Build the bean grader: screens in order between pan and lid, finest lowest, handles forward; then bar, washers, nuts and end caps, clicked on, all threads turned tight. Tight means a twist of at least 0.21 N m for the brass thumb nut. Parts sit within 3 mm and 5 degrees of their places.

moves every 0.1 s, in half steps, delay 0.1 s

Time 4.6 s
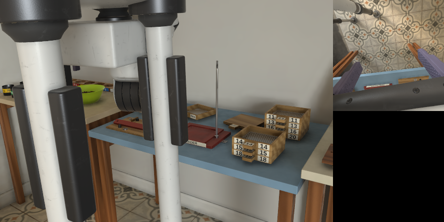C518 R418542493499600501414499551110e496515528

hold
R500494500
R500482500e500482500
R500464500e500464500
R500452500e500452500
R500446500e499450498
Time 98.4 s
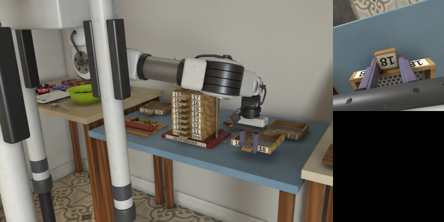C518 R567620513500600499421501561035e530540433

R443400495
R437402495
R435402498e481446471
R430408501e484448478
R426414507e486452484
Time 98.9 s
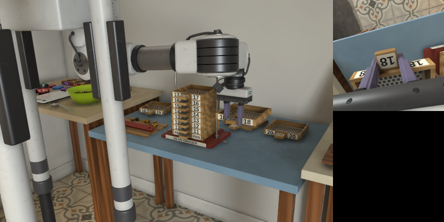C518 R553596512500600499420501561035e526528427

R419422518e491454499
R415428528501498502500e497454510
R411434536
R409442543
R409450549502500499500
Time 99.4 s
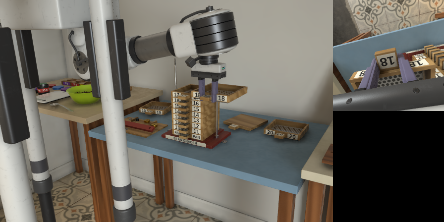C518 R528576520500600499420500560035e525515429

R409454556e519462559
R411458561500498500500e522458573
R419464569e525462587
R436472582e525470599
R461482593e521476605
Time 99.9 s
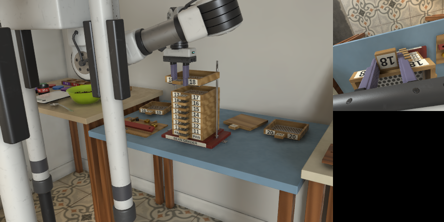C518 R507567534500600499419501559035e530506444

R500498596e518492598
R534516594e516510586
R551534584e514522569
R552548568
R536552540
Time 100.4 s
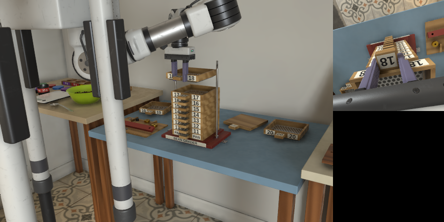C518 R511570558499600499419500559035e535506469

R516550515
R505530502
R502510499
hold
R500500500
R500502500
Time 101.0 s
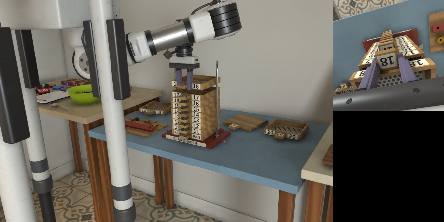C518 R514578562499600500419500559035e537511474

R499508498500498500500
R499516496498498501500
R497520499498498501500
R498518501
R500514500
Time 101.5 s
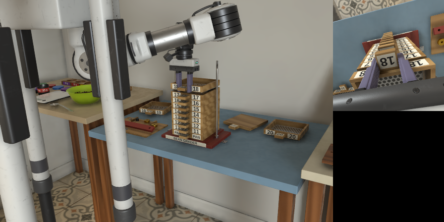C518 R514582561499600498419500558035e537514475

R499510498498500501525e499498504
R500506500
hold
hold
hold
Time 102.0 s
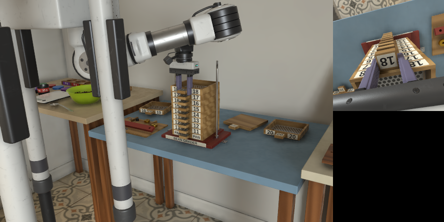C518 R514583561499600498419500558046e537514475

hold
hold
hold
R499476496
R496454495
R489442500503498497500
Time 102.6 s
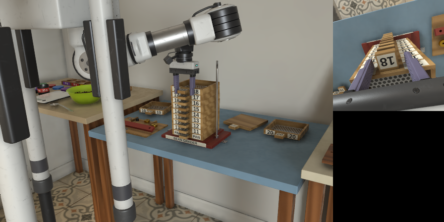C518 R514580561499600498419500558060e537512474

R481444511505498496500e491466503
R462452537509496495500e488466532
R444464564510494492500e488474562
R434488583512494492500e487488583
R433512592514494491500e485498590
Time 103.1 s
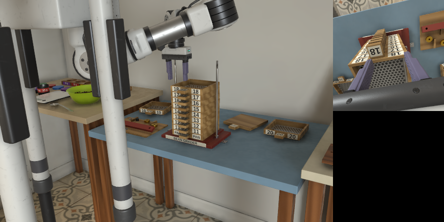C518 R504568570504600505417501555060e534505485

R436530593516494490500e482506593
R440536594516494490500e480512592
R446544594514494493500e475518592
R453552593513494493500
R460558595513494493500
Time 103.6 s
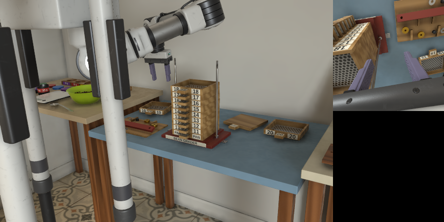C518 R488577595511598517414500551060e528509510

R464560596511496494500
R469562596511496494500e461542582
R475564596509496495500e457542577
R477564595509496497500e455546571
R479566595509496497500e452554568
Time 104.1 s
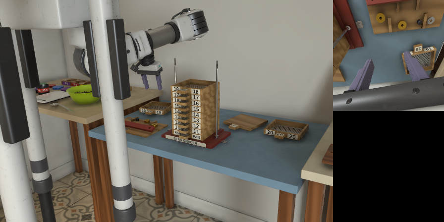C518 R479592620514596525412501548060e517520531

R481568596507496495500e446554564
R483568595507498495500e438556565
R482570593509498497500
R484570591509496497500
R487566583507496495500e428556547
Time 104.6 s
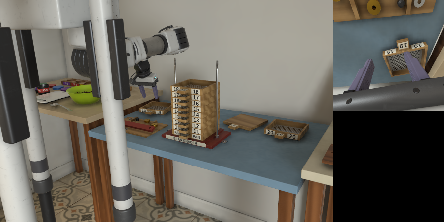C518 R474610645516593532411500546060e501535548

R489560570507498495500e432546537
R493548545506498498500e454534521
R499536522504498499500
R505520507
R501508502502500499500
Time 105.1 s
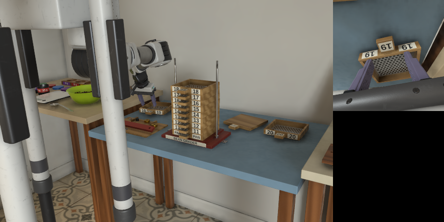C518 R471622657518592536410500544060e490544554

hold
R502500499
hold
hold
hold
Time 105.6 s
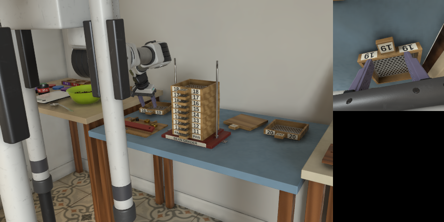C518 R471623657518591537410500544060e490544554

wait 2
R502518499
R503534501
R501542502
R501542502
R501534504
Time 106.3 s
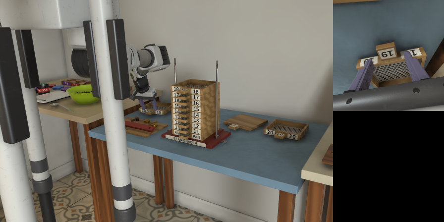C518 R472629658518591536410500544060e488549554

R501526504
R501512504
hold
hold
R500500500500498500460
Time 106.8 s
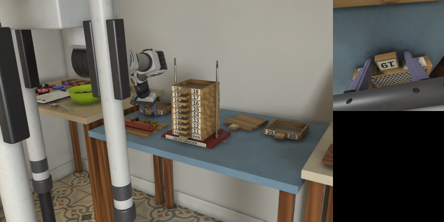C518 R472634658518591536410500544060e486551554

R500500500500498500460
R500500500500500500460
hold
hold
R500500500500500500460
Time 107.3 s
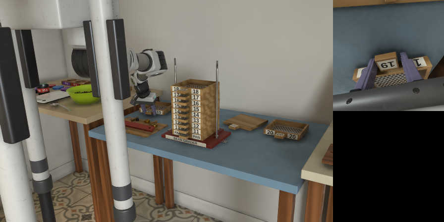C518 R472634658518591537410500543036e486551554

R500500500500500500490
R500500500500500500490
R500500500500500500490
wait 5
R500480500
R502460499e516470496
R506448494e524458496
R513446483
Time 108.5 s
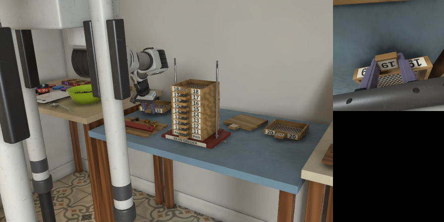C518 R472629658518591536410500543035e489546554

R523436469500502500500
R534426454
R540416445
R543414442500502500500
R543414442e563432446
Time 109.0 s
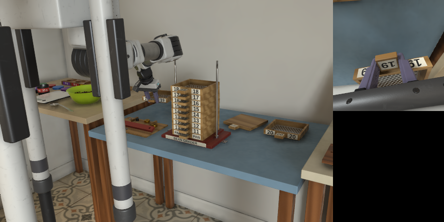C518 R480610647518591536410500544035e506533544

R545414441e556430444
R546414439e552434439
R544414440500502500500
R544414440
R544416440500502500500
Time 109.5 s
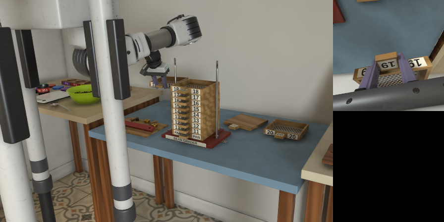C518 R490590633518591536411500545035e517520531

R546416439500502500500e534446428
R545416437e528446429
R545416435500502500500
R545418435500502500500e531482425
R547420434500504500500e529490426
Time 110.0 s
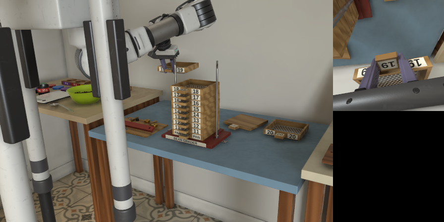C518 R503567615519591536412500547035e528506508

R548424432500504500500e524486424
R546430426500506500500e526502423
R546436420500506500500
R544452410500508500500
R536466400500510500500
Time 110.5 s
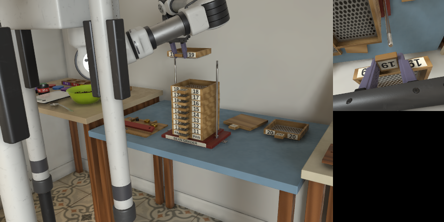C518 R515549595521591535414500551035e534505487

R522490396500512500500e509498395
R510516397500510500500e504506399
R494548406501508502500e504520409
R481570422e504530428
R473584442500502500500e506536451
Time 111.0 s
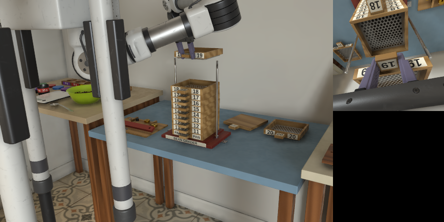C518 R519553569523591533418500558035e535508463

R474588458e506536468
R483574476e505528483
R492554490
R497528499
hold
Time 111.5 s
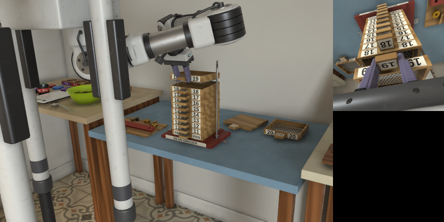C518 R514572562524592533419500558035e536515459

hold
R500498500
hold
hold
R502506499507500495500
R501512497512500492500
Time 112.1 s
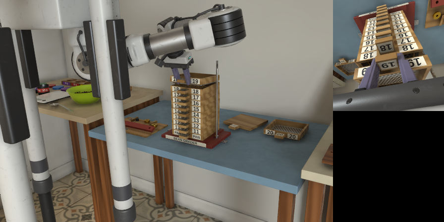C518 R514572562525591534419500558035e536515458

R501516497
R499516498503500497500
R500514500
R500512500500500500525
hold
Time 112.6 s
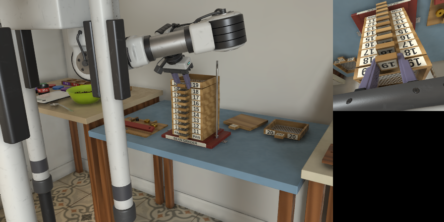C518 R515576562527588538419500558035e537518457

hold
hold
hold
hold
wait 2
R499478498
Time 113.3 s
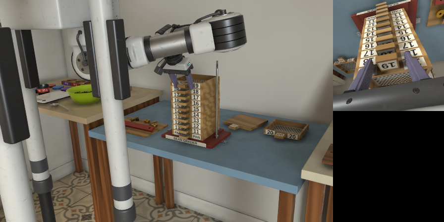C518 R515577561527589537419501558060e537518457

R497454492e492474490
R505438485e489466474
R517436477e486472460
R543444461e481488435
R568460448e476506420
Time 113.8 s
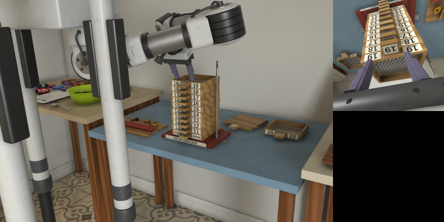C518 R517564558527589537419501558060e533512449

R584480443e473520414
R589494445e475528424
R587506448e476530432
R580512450e478530444
R564510460e482520462
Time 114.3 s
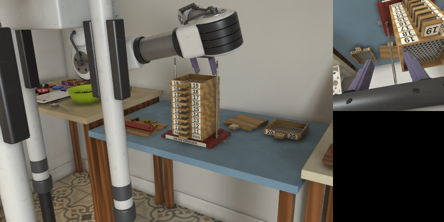C518 R539560543527589537419501558060e527519429

R546506473
R523504487500500500500
hold
hold
R500500500
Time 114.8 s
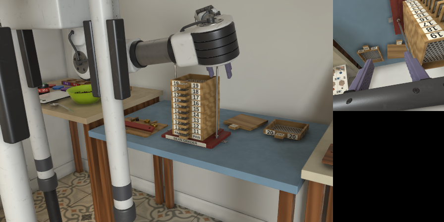C518 R547562538527589537419501558060e525521426

B501500500
B509496500
B523490500
B537484500
B545481500
B544481500
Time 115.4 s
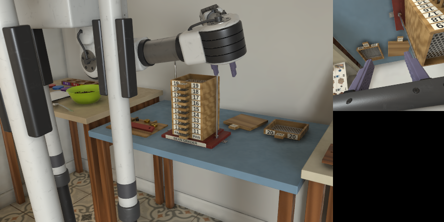C518 R557562545527589537419501558060e537521435

B536484500
B521491499
hold
hold
hold
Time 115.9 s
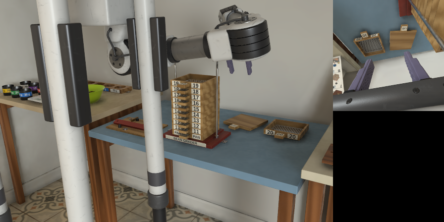C518 R568562553527589537419501558060e546521441

hold
hold
hold
hold
R516518503497500503500
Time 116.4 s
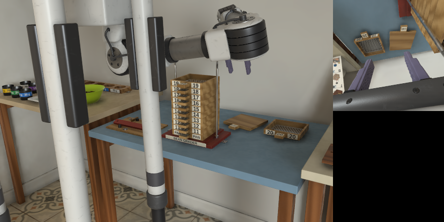C518 R568562553527589537419501558060e545521441

R534538505493500505500
R554558508488500508500
R565570509484500510500e526520544
R572580510483500512500e528524549
R574584510483500512500e528528556
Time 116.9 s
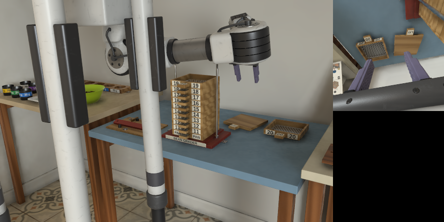C518 R580575555521593529419500558060e551527450

R574584512483500512500e527526563
R574584512484500510500
R572582512484500510500
R568584512484500510500
R565590511483502510500e516538579
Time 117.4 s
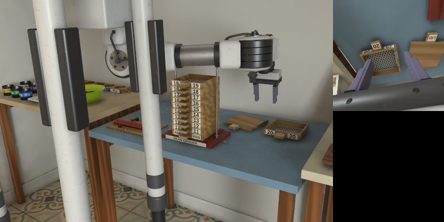C518 R597595558511598516419500558060e557534464

R563590509484502510500e515536588
R552586509486500509500e509534584
R538578506488500508500
R523558505491500505500
R511540500494500502500
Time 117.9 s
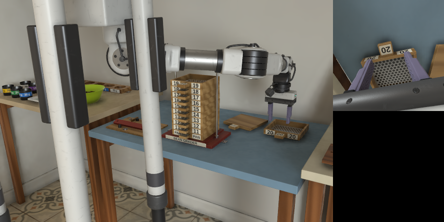C518 R612619560500600502419499559060e559545487

R502520499
R500506500
hold
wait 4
R498498501
hold
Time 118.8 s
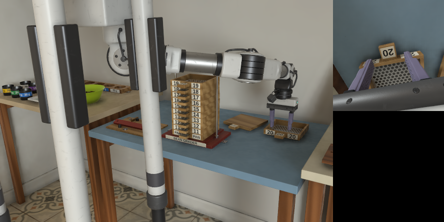C518 R613623560500600500419500559060e559547488

hold
hold
R503518501
R503534501
R501546504
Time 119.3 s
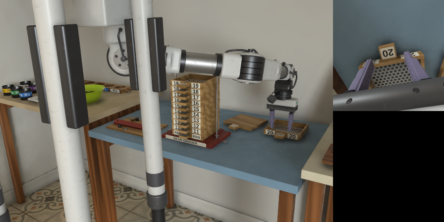C518 R613626560500600500419500559060e559549489

R503544503
R503538503
R503526503
R501514502
hold
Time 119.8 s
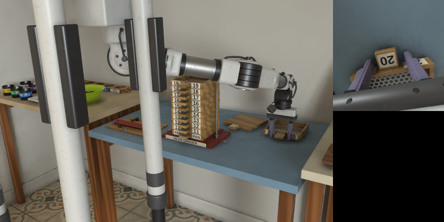C518 R614635561500600500419500559060e558554492

R500500500
R502500499500500500460
R502500499500500500460
R500500500500500500460
R500500500500500500460
R500500500500500500460
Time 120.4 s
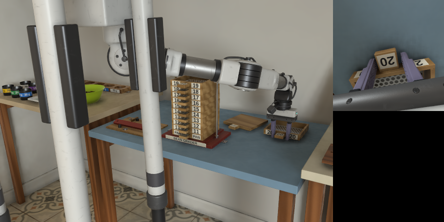C518 R614635561500600500419500559036e558554493

hold
hold
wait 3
R500478500e503484497
R498458501e506472492
R492446503e509466488
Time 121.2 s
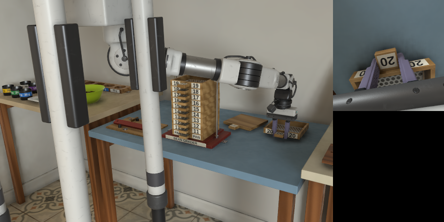C518 R614631561500600500419500559035e558551492

R480446505
R462434512
R446420515
R436412517e504452469
R434410517e502450476
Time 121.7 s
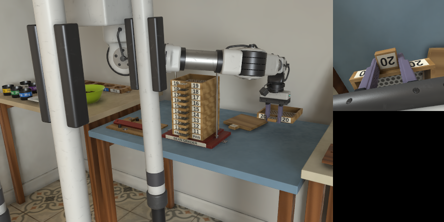C518 R603612564500600500419500559035e560541484

R431410520e502448482
R432412518
R430412519
R430408519e498450494
R428412519e496448501
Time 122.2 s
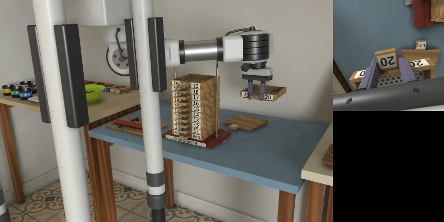C518 R584589569500600500419500558035e560528481

R428412519500502500500
R428414517
R427414515
R424416514e493452509
R423418515e491450510
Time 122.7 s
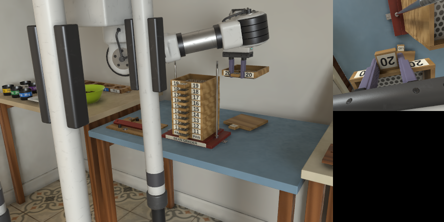C518 R565566573500600500419500559035e558516482

R419422512e490452512
R415428507e489458510
R410434503e488460508
R402446494e487464507
R397464486e490470501
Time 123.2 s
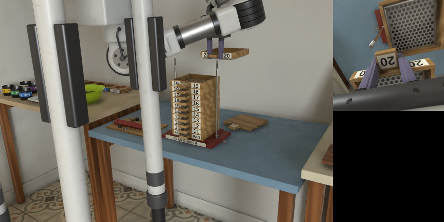C518 R541549574500600500419500559035e555504485

R395482478e492476496
R401510467e496488489
R411538460e500502483
R431564457e505518477
R454578459e509530478
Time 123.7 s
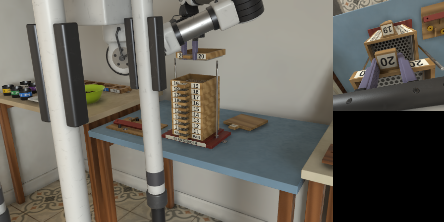C518 R517554565500600500419500559035e554502482

R475572473e509530484
R490554489e508522493
R497530497502498499500e504512499
hold
hold
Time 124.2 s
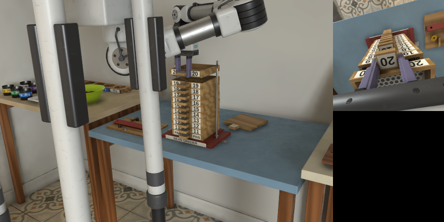C518 R514566561500600500419500558035e556507480

hold
R502508499498500501500
R502518499496500501500
R502522499
R500520500
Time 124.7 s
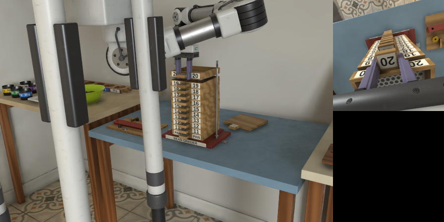C518 R514569561499600498419500558035e556509481

R500516500500500500500
R500512500500500500525
hold
hold
hold
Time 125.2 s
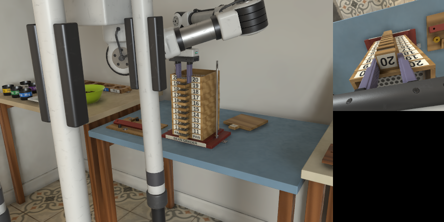C518 R514571561499600499419500558039e557510481

hold
hold
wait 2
R499478496
R498456494
R504438499498500501500e490470495
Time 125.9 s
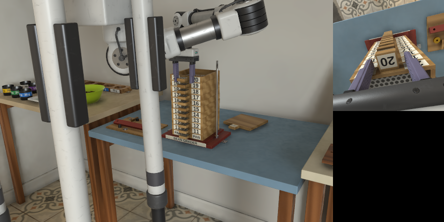C518 R514569561499600498419500558060e556509481

R516434509496502501500e490468501
R539438526495504504500e492476513
R560448544495506504500
R576468558497506503500
R582488564496506501500
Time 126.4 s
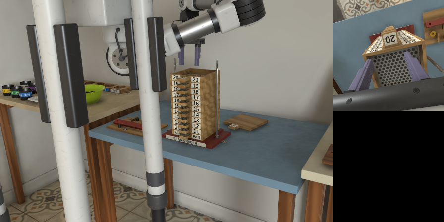C518 R523553567496600495421500561060e555504485

R582506564496504501500e504510552
R582518564496504501500e502512554
R581532560497506503500e503522556
R578546557495506504500e503532556
R573560550495506504500e504538552
